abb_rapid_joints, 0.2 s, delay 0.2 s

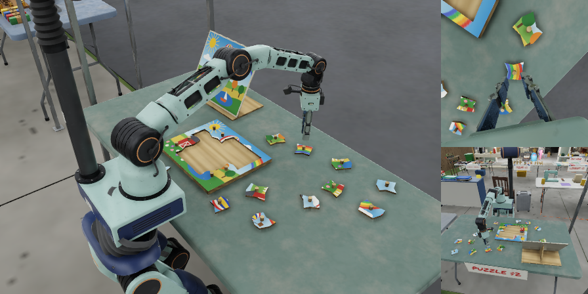R joints -7 67 -13 46 13 68 37, 708 21 92, 0 1 -100, 65 76 0, 35. Torso joints 329. Base. Camera -312 -888 1019, 46 66 -59, 81 -59 -3
MoveAbsJ [-6.7,67.2,-13.1,46.1,13.4,68.1,36.6], vmax, fine, tool0;
g_MoveTo 34.5;
Set_torso [329.3];
Set_base [0.0,0.0,0.0];

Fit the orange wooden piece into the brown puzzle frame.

MoveAbsJ [-6.8,67.8,-13.1,46.5,13.4,67.0,36.6], vmax, fine, tool0;
Set_base [0.0,0.1,0.0];
